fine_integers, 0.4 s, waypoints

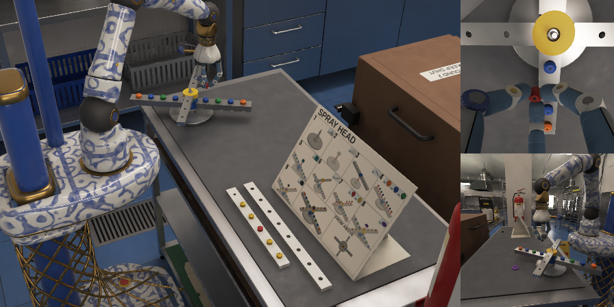R 481 207 159, -5 -3 -100, 88 47 -5, 11, tips 0 -17 145, 10 6 146, -11 6 146. Base. Camera -191 -1420 1206, 34 72 -61, 91 -43 0
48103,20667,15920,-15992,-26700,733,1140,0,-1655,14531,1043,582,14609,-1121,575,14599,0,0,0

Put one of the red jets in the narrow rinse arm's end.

50297,30382,15852,-15783,-27259,49,0,0,-1266,14302,362,159,14267,-407,266,14264,-19,-29,0
